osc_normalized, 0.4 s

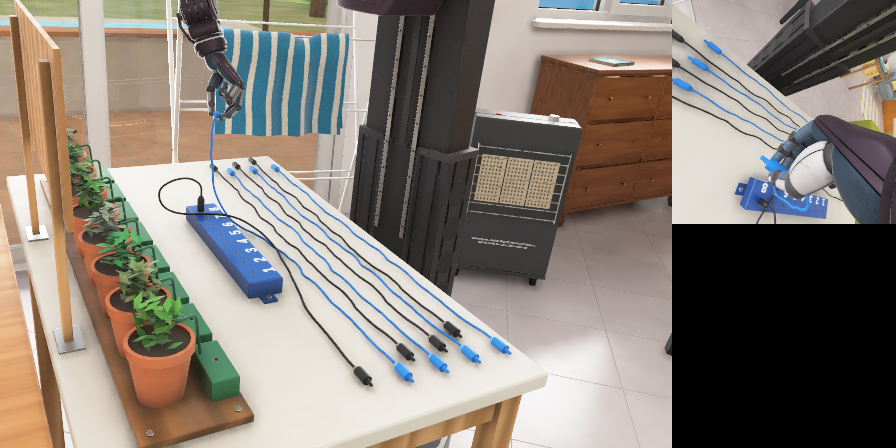R 275 -219 192, 40 5 -92, -75 59 -29, 8, tips 14 28 104, 19 49 105, 5 49 105, -9 37 47, -19 35 42. Base. Camera 1025 857 536, -66 -63 -40, -72 69 9

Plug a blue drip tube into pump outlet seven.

[0.138, 0.181, -0.006, 0.166, -0.319, -0.269, 1.00, -0.006, -0.019, 0.012, 0.002, 0.013, 0.009, 0.004, 0.018, 0.009, 0.000, 0.000, 0.000, 0.000, 0.000, 0.000, 0.000, 0.000, 0.000]
